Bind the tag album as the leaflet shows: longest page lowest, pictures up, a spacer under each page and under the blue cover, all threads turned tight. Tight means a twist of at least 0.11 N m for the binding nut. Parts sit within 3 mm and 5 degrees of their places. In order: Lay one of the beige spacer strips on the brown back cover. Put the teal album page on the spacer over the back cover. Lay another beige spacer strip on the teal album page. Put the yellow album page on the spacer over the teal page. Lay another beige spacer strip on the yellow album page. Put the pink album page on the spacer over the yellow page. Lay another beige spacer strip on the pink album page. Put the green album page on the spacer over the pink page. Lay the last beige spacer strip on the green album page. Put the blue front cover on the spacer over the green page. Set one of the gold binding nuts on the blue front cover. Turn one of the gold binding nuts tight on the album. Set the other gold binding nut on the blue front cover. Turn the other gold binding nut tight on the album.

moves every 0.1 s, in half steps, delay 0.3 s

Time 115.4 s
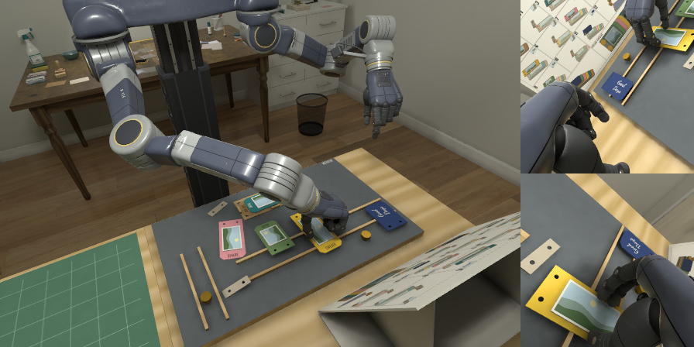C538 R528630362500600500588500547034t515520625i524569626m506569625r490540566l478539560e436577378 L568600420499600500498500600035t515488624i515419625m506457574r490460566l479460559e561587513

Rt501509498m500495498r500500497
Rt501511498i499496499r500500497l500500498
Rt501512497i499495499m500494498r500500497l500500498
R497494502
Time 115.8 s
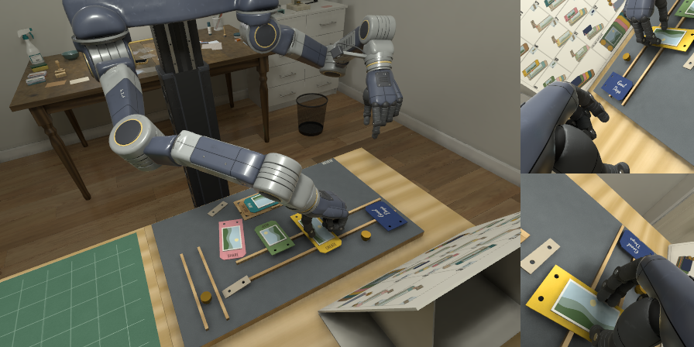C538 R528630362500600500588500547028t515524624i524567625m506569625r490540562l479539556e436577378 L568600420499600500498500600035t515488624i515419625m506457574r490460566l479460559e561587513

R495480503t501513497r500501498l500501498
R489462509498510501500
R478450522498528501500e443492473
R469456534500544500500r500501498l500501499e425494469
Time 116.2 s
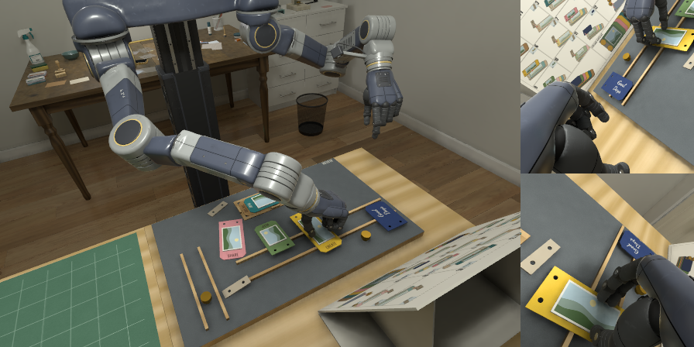C538 R528629363500600500588500547028t514525624i523567625m506569625r490540559l479539554e436577378 L568600420499600500498500600035t515488624i515419625m506457574r490460566l479460559e561587513

R463472540502554499500
R464486542502560499500
R466494541502560499500r499501499l500501499 L498500501
R467496540502560499500
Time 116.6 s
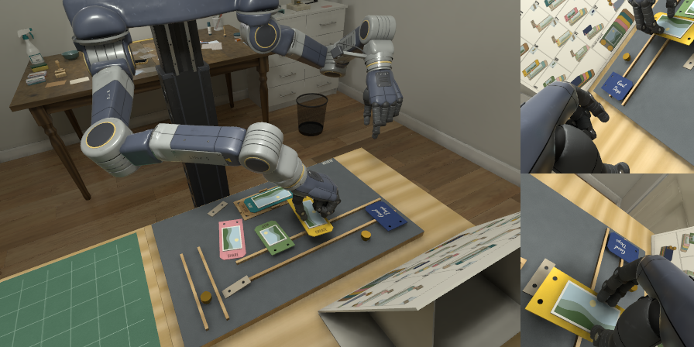C538 R524620367500600499597501524028t514525624i523567625m507569625r490541557l478541552e425576373 L568600420499600500498500600035t515488624i515419625m506457574r490460566l479460559e561587513

R466498538501562502500
R468498537501562502500
R468498537500560500500e511502503
R468500537500560500500e521504504
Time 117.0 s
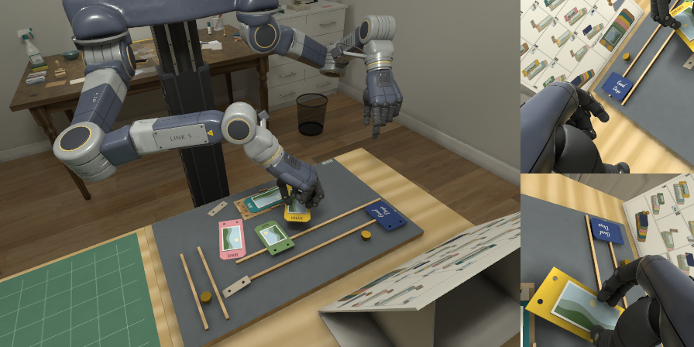C538 R516619376500600499598500479028t514525624i523567625m507569625r490542556l478542551e413576371 L568600420499600500498500600035t515488624i515419625m506457574r490460566l479460559e561587513

R465500536501562502500e532508507
R463500540501562502500e539514512
R459502545501560502500e544516516
R462506543501550502500e542516517
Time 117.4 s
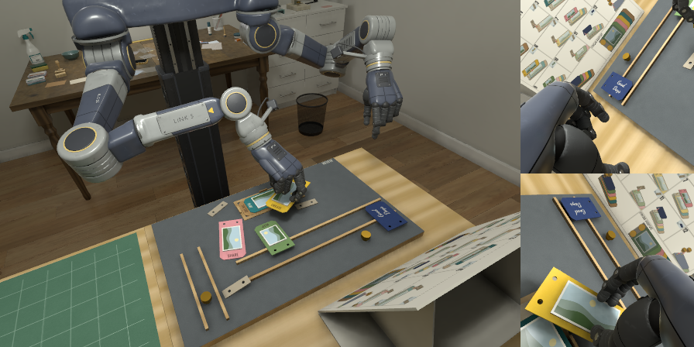C538 R510619384500600500578500438028t514525624i523567625m507569625r490542556l478542551e414577371 L568600420499600500498500600035t515488624i515419625m506457574r490460566l479460559e561587513

R469512534499532503500e529516514
R478510522499516503500e517508509
R488506511501506502500e506504503
hold
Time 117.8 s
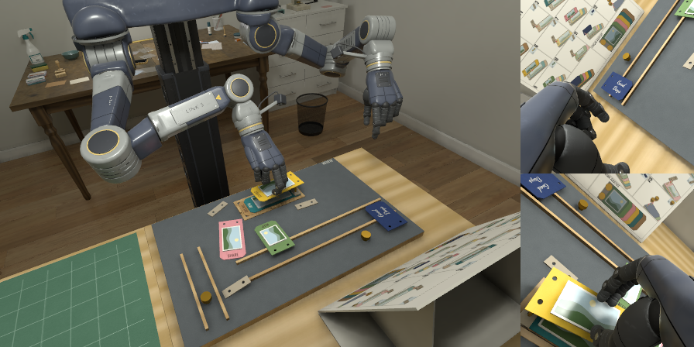C538 R502620393501600500548500412028t514525624i523567625m507569625r490542556l478542551e422580374 L568600420499600500498500600035t515488624i515419625m506457574r490460566l479460559e561587513

hold
hold
R497500499499504498500
R499502498500506496500
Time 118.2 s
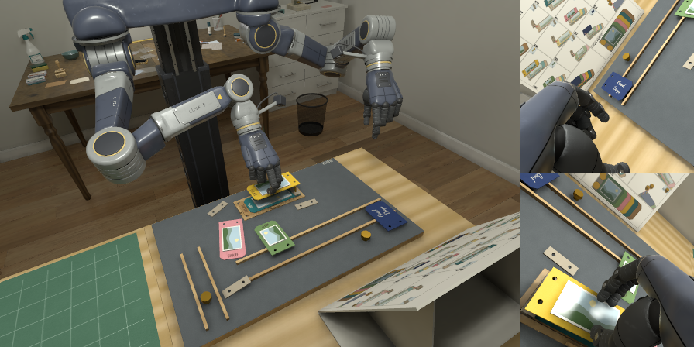C538 R500621395500600500544500410028t514525624i523567625m507569625r490542556l478542551e424582375 L568600420499600500498500600035t515488624i515419625m506457574r490460566l479460559e561587513

R500506500500504496500
R498508501
R497508499
R497508499
R498512501
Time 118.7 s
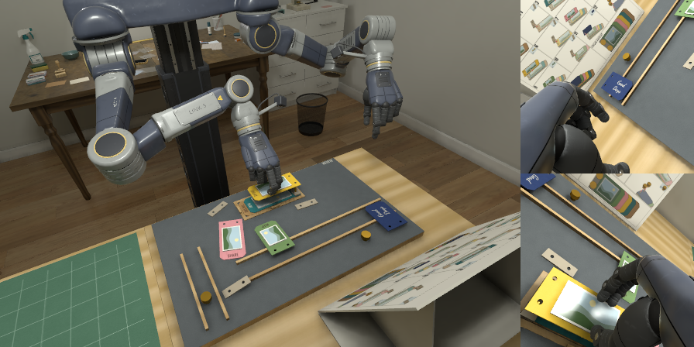C538 R500622394502600500541499409028t514525624i523567625m507569625r490542556l478542551e424583375 L568600420499600500498500600035t515488624i515419625m506457574r490460566l479460559e561587513

R497516502
R497520502
R498522501
R498514501
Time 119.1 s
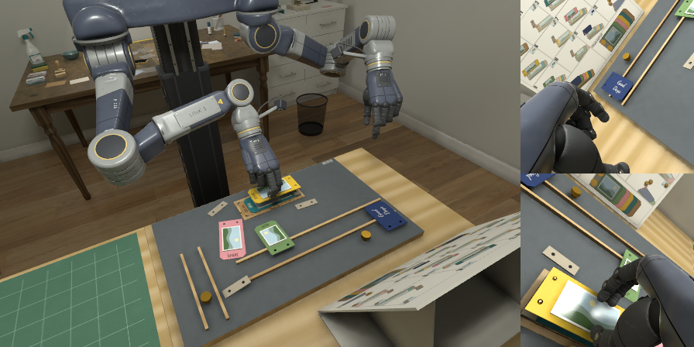C538 R500625394502600500541499409028t514525624i523567625m507569625r490542556l478542551e423584376 L568600420499600500498500600035t515488624i515419625m506457574r490460566l479460559e561587513

hold
hold
hold
Rt502511498i500496499m499494498r500501500 Lt500497500i500503500
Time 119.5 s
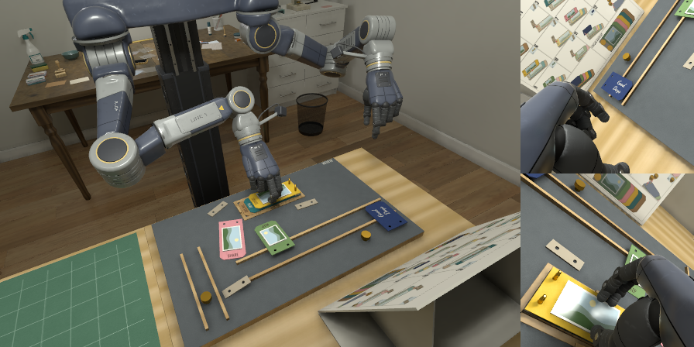C538 R500629394502600500541499409028t514525624i523567625m507569625r490542556l478542551e422586376 L568600420499600500498500600035t515488624i515419625m506457574r490460566l479460559e561587513

R497500499t502504499i500501500m500499499r500499504l501498503 L495500499500502500500t500492500i500508500m500500498r500500498l500500499
Rt501497500i500506500m500503500r500498508l501498506 L480508489500510500500t500497500i500503500m500499500r500499500l500501500
R498498501t501494500i500508500m500505500r500499506l501498507 L461516476500520500500t500501500i500498500m500500501r500500501
R498494501t500493501m500505501r500500503 L444526463499536498500m500500501
R498490501m500503500r500500502l500499503 L432532454499550498500e510506457
R497482502t500499500m500501500r500500502 L429534453500556500500t500501500
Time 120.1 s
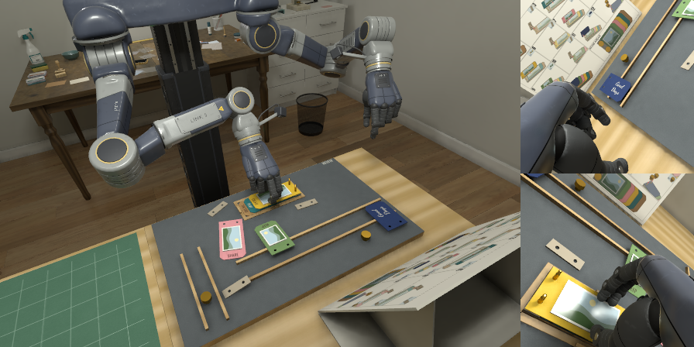C538 R500629394502600500541499409029t515525624i523568625m507570625r490541560l479540554e422586376 L567601419499600500501500600028t515483625i515424625m506456573r490460565l479461559e561588512

R493474500r500500502 L430532455500558500500
R473470490500496500500e474484487 L431532456500560500500
R450470481500490500500r500499501e441482478 L432532458500560500500
R428470475500480500500e406482478 L431532456497558499500
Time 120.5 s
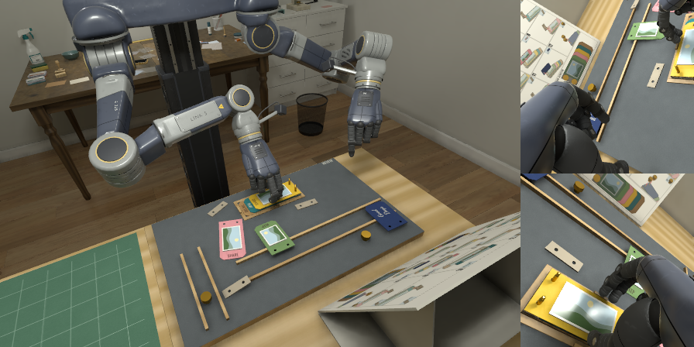C538 R500627394502600500541499409041t515519625i523575625m506575625r490541564l478539559e423585376 L553608410500600500535500594032t515486625i515420625m506456574r490460566l479461559e563589503

R416470470500470500500e377480483 L429532453497558499500
R412468467500464500500e361474495 L427534454500556500500
R413470469499464503500 L431536456500548500500
R415470468499466503500 L448534465498532501500
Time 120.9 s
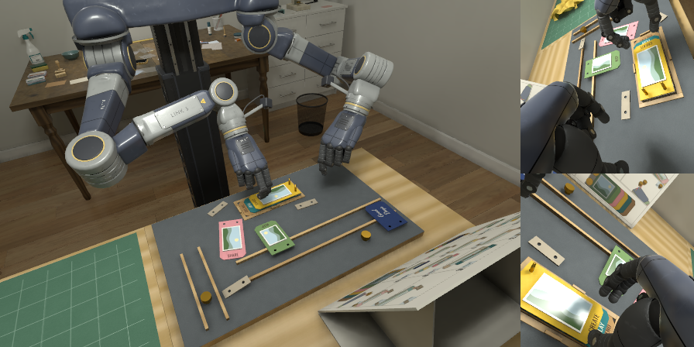C538 R491621391502600500548499413040t515519624i523575625m506575625r490540566l478539560e411582372 L539616400500600500572500569033t515486625i515420625m506456574r490460566l479461559e564590488

R419472471501468502500 L466528478498518501500
R431476477500478500500e393478543 L484516493
R448480482500488500500 L496504500
R472488488
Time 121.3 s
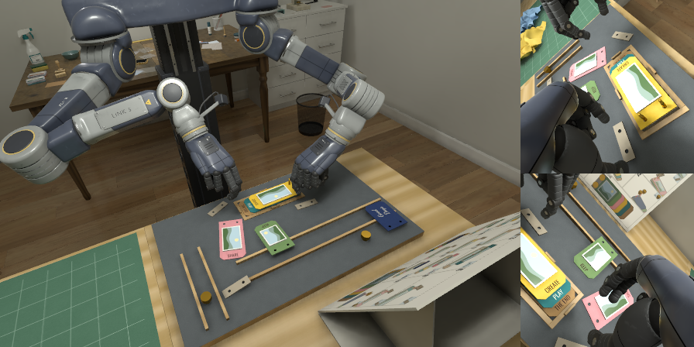C538 R472614383501600500570499428040t515519624i523575625m506575625r490540566l478539560e380577374 L525624391500600500592500539033t515486625i515420625m506456574r490460566l479461559e562590471

hold
R500500500
hold
hold
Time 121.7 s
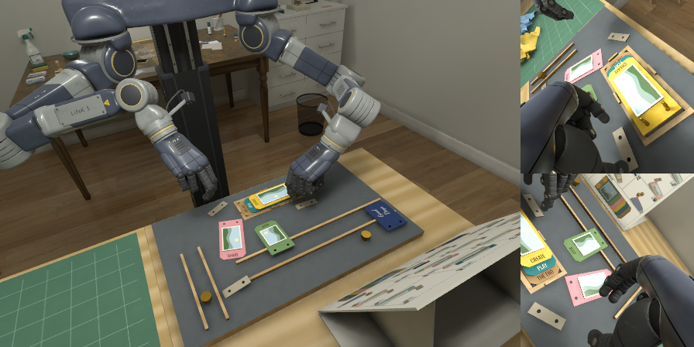C538 R460610379501600500578499437040t515519624i523575625m506575625r490540566l478539560e363573382 L523626389500600500593500536033t515486625i515420625m506456574r490460566l479461559e561590469

hold
R499500503
L499498503
hold
hold
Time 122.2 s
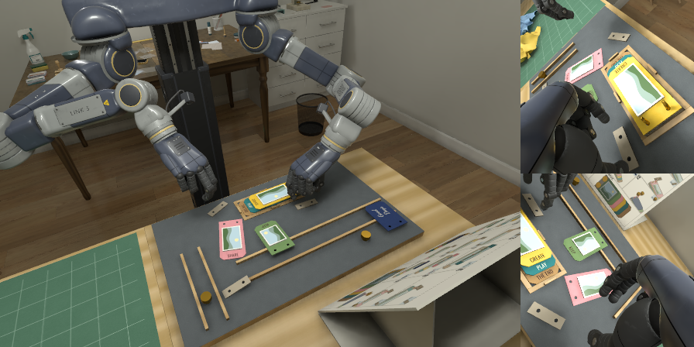C538 R460610379500600500577500437040t515519624i523575625m506575625r490540566l478539560e363573382 L523626389500600500593500537033t515486625i515420625m506456574r490460566l479461559e561591469

L501510502
L503522501
L503524501501500497500
L502522499e499500498
L500518500500500500500
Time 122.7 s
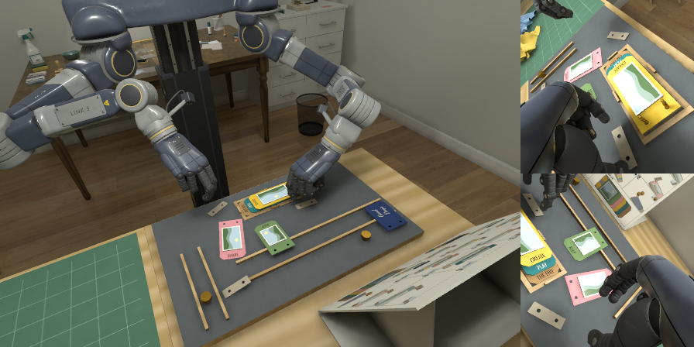C538 R460610379500600500577500437040t515519624i523575625m506575625r490540566l478539560e363573382 L523627389500600500593500537033t515486625i515420625m506456574r490460566l479461559e561591470

L501514502
L499508503
L498504501
L498502501
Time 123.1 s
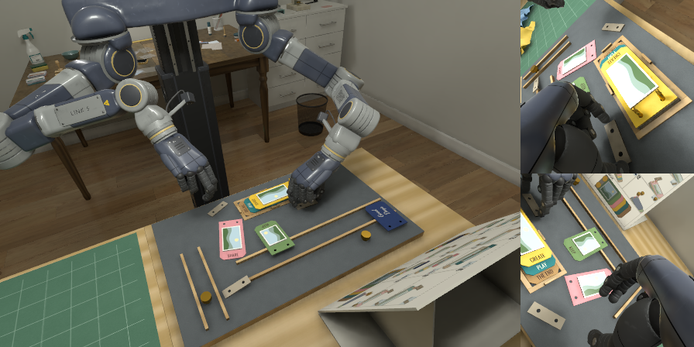C538 R460610379500600500577500437040t515519624i523575625m506575625r490540566l478539560e363573382 L524632389501600500593499537033t515486625i515420625m506456574r490460566l479461559e560592470

hold
hold
hold
Lt500496500i500503500
Lt500495500i500505500
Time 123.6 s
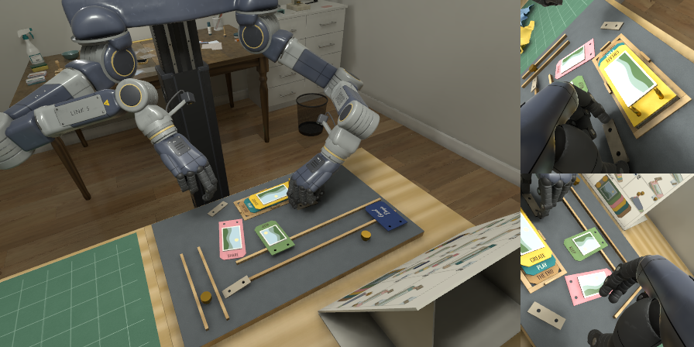C538 R460610379500600500577500437040t515519624i523575625m506575625r490540566l478539560e363573382 L524633389500600500593500537033t515486625i515420625m506456574r490460566l479461559e560593470

Lt500499500
Lt500501500i500505500
Li500505500
Li500505500
Li500505500
Li500506500
hold
Li500507500
Li501507500
Li501508500
Li501506500
